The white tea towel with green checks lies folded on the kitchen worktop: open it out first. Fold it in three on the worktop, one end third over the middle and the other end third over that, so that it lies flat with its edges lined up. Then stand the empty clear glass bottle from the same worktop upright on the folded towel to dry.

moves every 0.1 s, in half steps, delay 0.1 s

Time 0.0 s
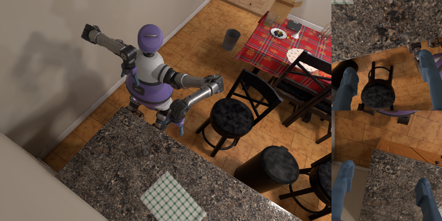C557 R468736455500600500583500445100e408695506 L534746378500600500416500555100e592706432

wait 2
L503500499
L508500497497500501500
L512500497495500502500e512500512
L517500497494498504500e515496520
L522498495493498506500e519500522
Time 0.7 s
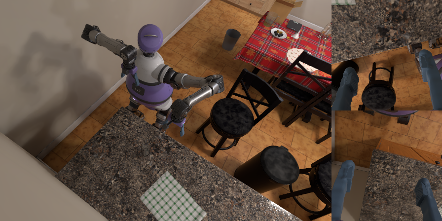C557 R468736455500600500583500445100e408695506 L536746378499600498416500555100e593706433

L527500493491500505500e523504521
L530502492490500507500e528504526
L534502493490498508500e531506529
L536504492487498510500e534510533
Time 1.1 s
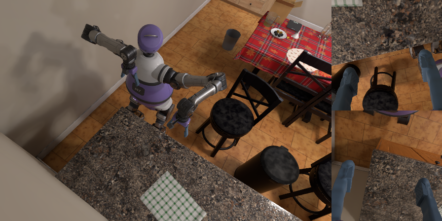C557 R468736455500600500583500445100e408695506 L542746376495600492416500554100e598706438

L537508490487500510500e535512535
L539510491487502510500e535516535
L538514493486502511500e538522537
L536516494485502513500e538526537
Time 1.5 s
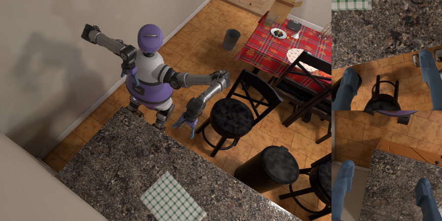C557 R468736455500600500583500445100e408695506 L550748374487598482416499554100e606709446

L533520495485502513500e538530537
L528524495485504513500e537536534
L522526495485506515500e536540532
L517530497485506515500
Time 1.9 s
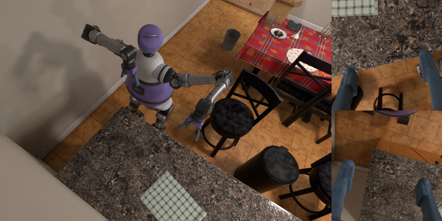C557 R468736455500600500583500445100e408695506 L557752373476593472417496556100e615716454

L508530497486508518500
L499530497486510518500e529552519
L490530498484510517500e527554519
L483530499484512517500e522552514
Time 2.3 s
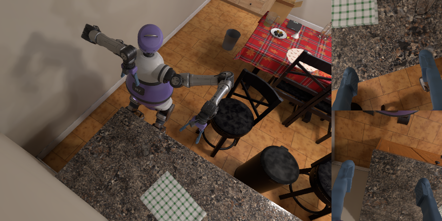C557 R468736455500600500583500445100e408695506 L559759372462585463422492562100e622727460

L476526500484514517500e519552511
L469522501484514517500e515554505
L462520503484514517500e513552501
L458516505483514514500e508548497
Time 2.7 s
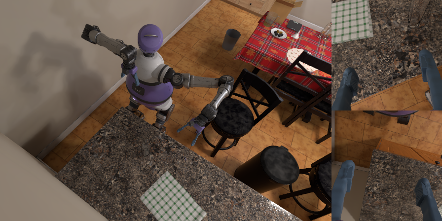C557 R468736455500600500583500445100e408695506 L554765372447573457430491571100e626739462

L456510506483514514500e506546496
L454506506485514515500e505546494
L453504507485512513500e503540493
L457502509485512513500e501530494
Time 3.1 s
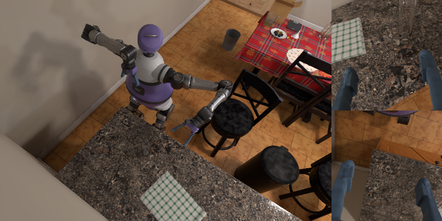C557 R468736455500600500583500445100e408695506 L544767374435561455439493579100e628750461

L458498510486512511500e500528491
L460496511489510510500e499526488
L465496510490510508500e499522488
Re502500501 L472494509490508507500e499520493
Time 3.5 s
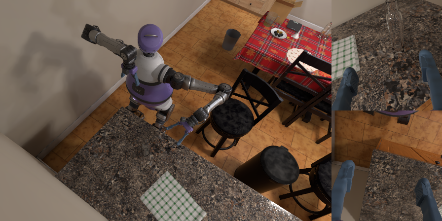C557 R468736455500600500583500445100e408695506 L534767376426550455447496584100e628756459

L476494509492506507500e498518495
L481496507493506506500e496510494
L488498503497504503500e498508495
L493498501
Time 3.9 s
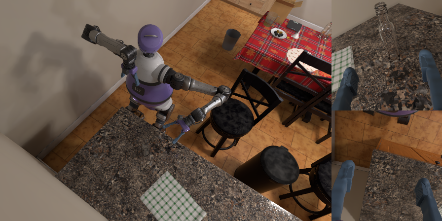C557 R468736455500600500583500445100e408695506 L529766378421543456451500587100e627760458

L497500501499500502500
hold
hold
L470516484
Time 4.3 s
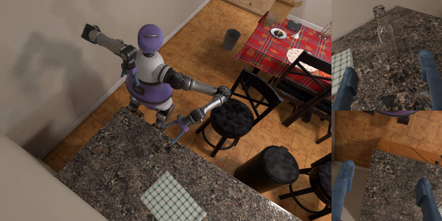C557 R468736455500600500583500445100e408695506 L528766378420542456452500588100e627760457

L440530469500500500497
L428538461
L432536461500500500495
L433532463
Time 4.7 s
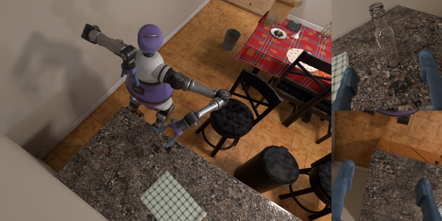C557 R468736455500600500583500445100e408695506 L517771372420542457452500588098e623758446

L435528464
L442520468
L451510473
L456506476
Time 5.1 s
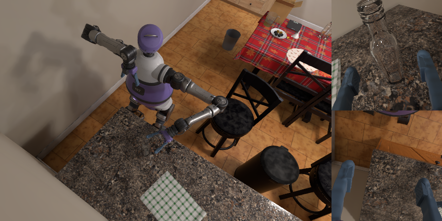C557 R468736455500600500583500445100e408695506 L502778364420542457452500588095e613757429

L460504478
L475502487
L494500495
hold
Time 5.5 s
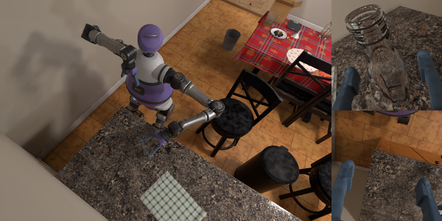C557 R468736455500600500583500445100e408695506 L495779360420542457452500588095e609757424

L500500500500500500460
L500500500500500500460
L500500500500500500460
L500500500500500500460
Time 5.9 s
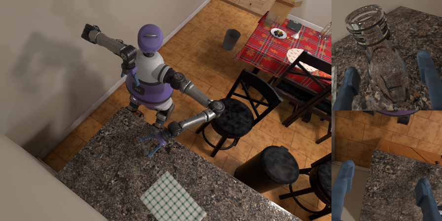C557 R468736455500600500583500445100e408695506 L495778360420542457452500588079e609757423

L500500500500500500460
L500500500500500500465
hold
hold
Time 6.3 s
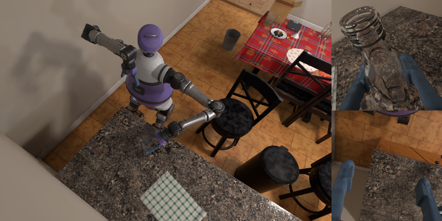C557 R468736455500600500583500445100e408695506 L495778360420542457452500588046e609757423

hold
L500500500498500499500
hold
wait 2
L500500500502500501500
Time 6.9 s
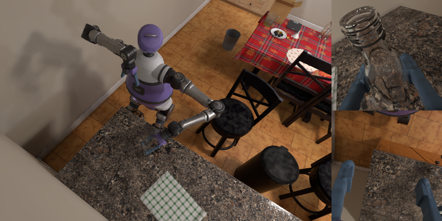C557 R468736455500600500583500445100e408695506 L495778360420542456452501588046e609757423

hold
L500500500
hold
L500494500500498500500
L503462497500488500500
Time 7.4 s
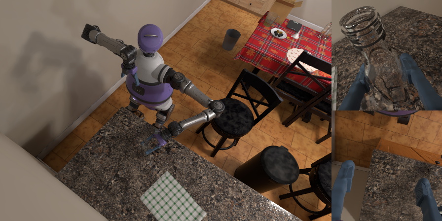C557 R468736455500600500583500445100e408695506 L495778360420542457452500588046e609757423

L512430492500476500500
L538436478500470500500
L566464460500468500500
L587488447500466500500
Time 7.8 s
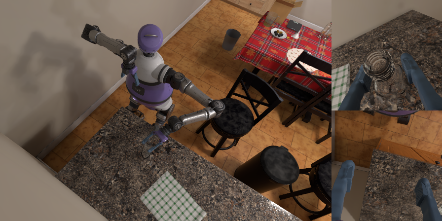C557 R468736455500600500583500445100e408695506 L499768357428542445439500579047e609756424

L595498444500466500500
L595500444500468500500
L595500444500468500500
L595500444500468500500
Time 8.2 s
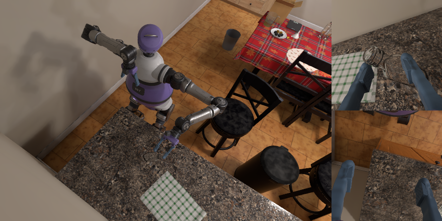C557 R468736455500600500583500445100e408695506 L519766345444542429421500562047e614756431

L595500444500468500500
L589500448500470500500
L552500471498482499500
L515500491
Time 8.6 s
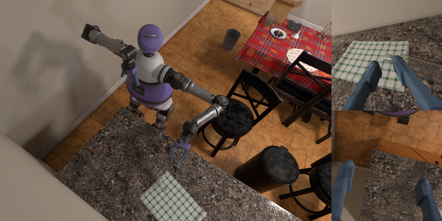C557 R468736455500600500583500445100e408695506 L540766333462542418409499542020e617756434

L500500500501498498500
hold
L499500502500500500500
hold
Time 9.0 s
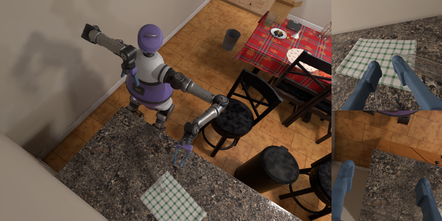C557 R468736455500600500583500445100e408695506 L542766332465543417408500539020e617756435

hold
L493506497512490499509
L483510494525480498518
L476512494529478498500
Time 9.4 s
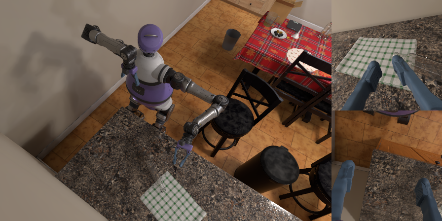C557 R468736455500600500583500445100e408695506 L541767332467545417407499536020e616756433

L479512493529478498527
L481512494529478498500
L480512495529478498509
L480512495528478497500
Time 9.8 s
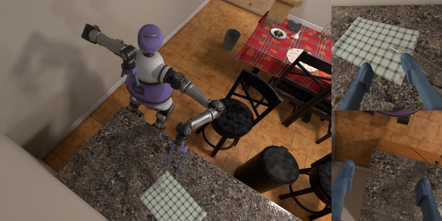C557 R468736455500600500583500445100e408695506 L536769331483566427402494517052e604755419

L480512495528476497508
L480512495529476498500
L480512495529478498509
L480514495528478497500
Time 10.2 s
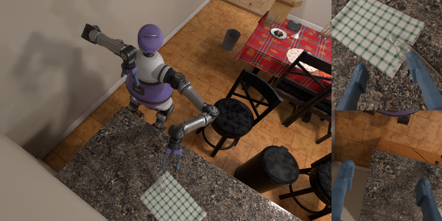C557 R468736455500600500583500445100e408695506 L532772330495579439400493500064e594754411

L480514495528478497509
L482514496529478498500
L483516494529478500503
L479522488528478502500
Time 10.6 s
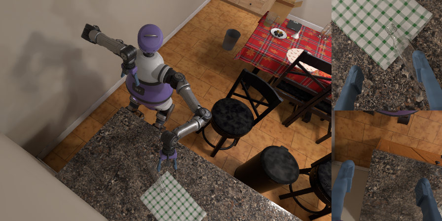C557 R468736455500600500583500445100e408695506 L528775329506592461402498480085e577752402

L476528485528478506500
L472536483527480508500
L474542480526482510500
L479542479525482509500
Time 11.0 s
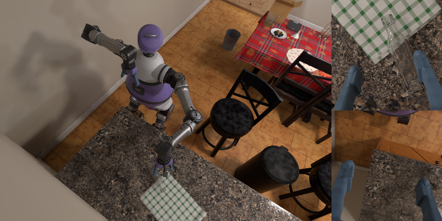C557 R468736455500600500583500445100e408695506 L523781326506598480406499466085e564751398

L482538481521484507500
L486528487516488507500
L494514493507492503500
hold
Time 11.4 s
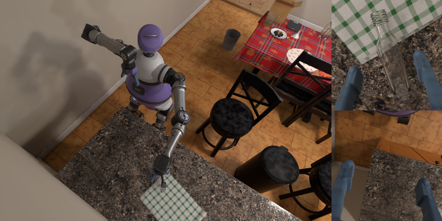C557 R468736455500600500583500445100e408695506 L518789322501600498411500455085e546750397

hold
hold
hold
L498536495
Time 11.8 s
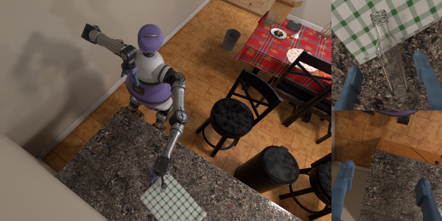C557 R468736455500600500583500445100e408695506 L519790322501600498411500454085e544750397

L497570492
L496574494
L499556497
L500530500
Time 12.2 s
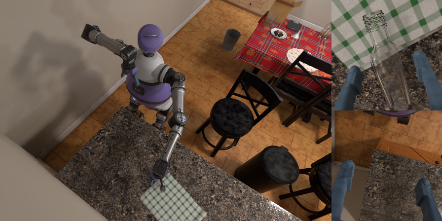C557 R468736455500600500583500445100e408695506 L518801321501600499411501454085e544755397

hold
hold
L500500500500500500460
L500500500500500500460
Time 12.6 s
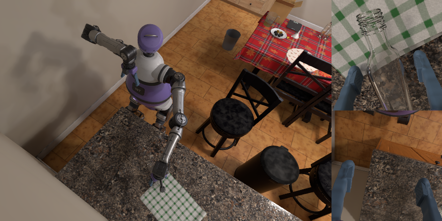C557 R468736455500600500583500445100e408695506 L518805321501600498411500454085e545757397

L500500500500500500460
L500500500502500501460
L500500500500500500490
L500498500500500500490
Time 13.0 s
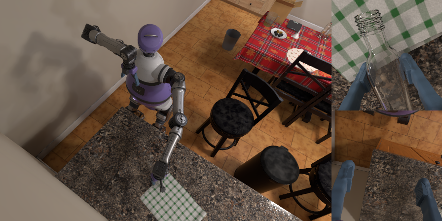C557 R468736455500600500583500445100e408695506 L518805321501600499411500454046e544757397

L502500501500500500490
L500500500500502500500
hold
hold
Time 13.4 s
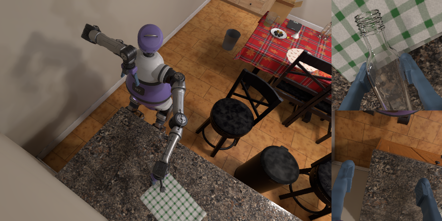C557 R468736455500600500583500445100e408695506 L518805321501600498411500454046e545757397

hold
hold
Re500500500 L504466506493498497500e544488500
L512434512484498493500e578478502
L523422517482500492500
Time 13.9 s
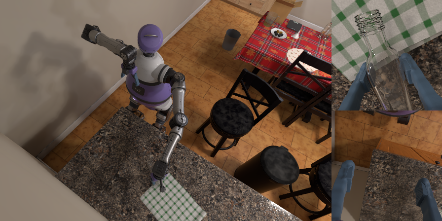C557 R468736455500600500583500445100e408695506 L519800321504600494411501454046e553755397

L527424514480502491500
L529436504474502489500
L536450498471504487500
L542458495471504487500
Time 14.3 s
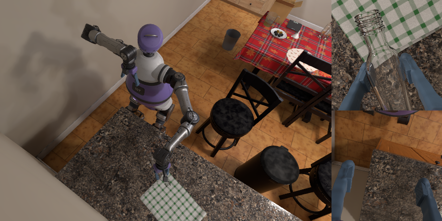C557 R468736455500600500583500445100e408695506 L524787323511597478411499455046e564752398

L547460493469504486500
L548462491469506486500
L550462492469506486500
L550462492469504486500
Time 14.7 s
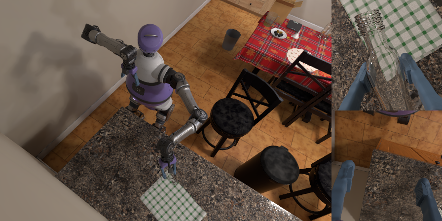C557 R468736455500600500583500445100e408695506 L534778322519587455409499459046e577752402

L548464491469504486500
L549468489469504486500
L551472488469506486500
L551474488467506485500
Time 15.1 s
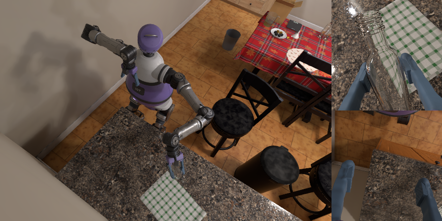C557 R468736455500600500583500445100e408695506 L545770320526571434408499462046e588753407

L554476487466506487500
L565478483468506488500
L580482477467506490500
L591488473467508490500
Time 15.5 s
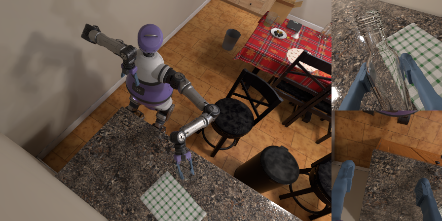C557 R468736455500600500583500445100e408695506 L558765316529549418406500467046e599755415

L595496470467508490500
L595502468467508492500
L596506466467508492500
L596510466467508490500
